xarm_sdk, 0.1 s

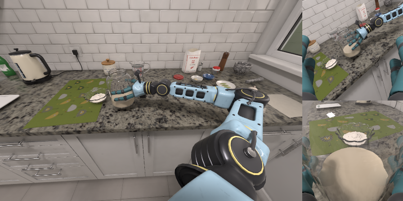R 547 -322 1031, 88 43 -21, 44 -90 0, 112, tips 18 -68 129, 19 69 128, -19 67 130, -19 -66 130. L 386 67 1229, 19 -98 -7, -92 -15 -35, 112, tips 19 66 131, 19 -66 131, -19 -66 131, -19 66 131. Camera 113 -66 1326, 53 -59 -61, -74 -67 0
right.set_servo_cartesian([546.8, -321.8, 1031.1, 179.2, -77.8, 26.9])
right.set_gripper_position(850)
right.move_thumb(18.3, -67.7, 128.6)
right.move_index(18.6, 69.5, 128.3)
right.move_middle(-18.6, 67.4, 129.9)
right.move_ring(-18.6, -66.3, 130.4)
left.set_servo_cartesian([385.9, 66.6, 1228.7, -101.6, -68.9, -158.4])
left.set_gripper_position(850)
left.move_thumb(18.6, 66.1, 131.0)
left.move_index(18.6, -66.2, 131.0)
left.move_middle(-18.6, -66.2, 131.0)
left.move_ring(-18.6, 66.2, 131.0)

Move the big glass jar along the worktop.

right.set_servo_cartesian([543.2, -264.9, 1022.2, 180.1, -78.3, 33.5])
right.set_gripper_position(806)
right.move_thumb(18.6, -35.5, 135.0)
right.move_index(18.6, 16.8, 132.8)
right.move_middle(-18.6, 9.7, 131.8)
right.move_ring(-18.6, -9.3, 131.9)
left.set_servo_cartesian([385.2, 66.9, 1228.8, -101.3, -68.9, -158.7])
